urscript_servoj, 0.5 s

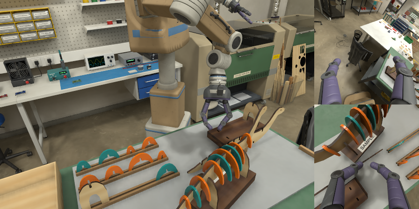R joints 96 47 -132 106 -74 -23 -39, 339 -482 178, 7 -45 -89, -99 -16 1, 16, tips 0 -17 146, 0 16 147. L joints 39 78 -19 142 -59 -21 -123, 425 293 438, 78 -35 -52, -12 -90 43, 126, tips 0 75 146, 0 -74 147. Torso joints 737. Base. Camera 381 -1117 619, -33 81 -49, 94 35 -6
servoj([1.6808, 0.8164, -2.3004, 1.8450, -1.2975, -0.4036, -0.6750]) # right
rq_move(222) # right
set_thumb([0.000, -0.017, 0.146]) # right
set_index([0.000, 0.016, 0.147]) # right
servoj([0.6788, 1.3610, -0.3342, 2.4828, -1.0327, -0.3660, -2.1545]) # left
rq_move(0) # left
set_thumb([0.000, 0.075, 0.146]) # left
set_index([0.000, -0.074, 0.147]) # left
set_torso([0.737])
set_base([0.000, 0.000, 0.0000])

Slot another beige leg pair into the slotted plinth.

servoj([1.7370, 1.1504, -2.3403, 1.7603, -1.2953, -0.3861, -0.7585]) # right
set_index([0.000, 0.017, 0.147]) # right
servoj([0.6892, 1.3572, -0.3354, 2.4825, -1.0431, -0.3634, -2.1486]) # left
set_torso([0.736])
set_base([0.000, 0.000, 0.0005])
